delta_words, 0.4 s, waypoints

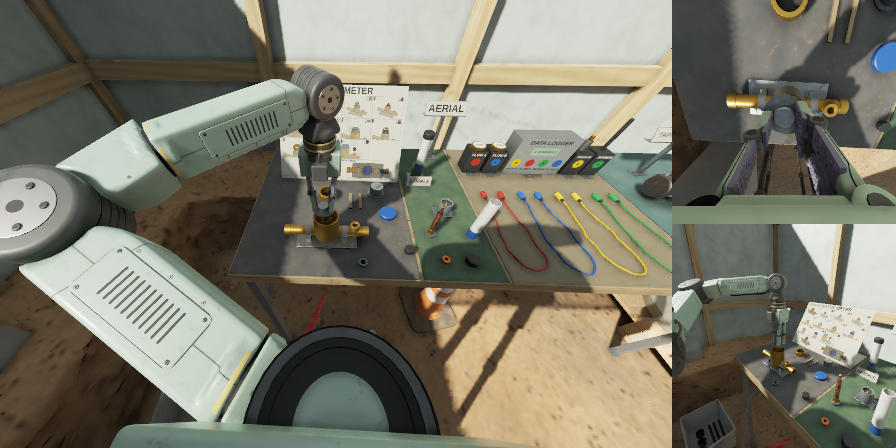R -33 386 403, -1 100 0, 100 1 2, 28. Camera 521, 0 76 65, 100 0 0

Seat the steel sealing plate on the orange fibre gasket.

R right 8 down 9 near 9 tipaway 0 close 3
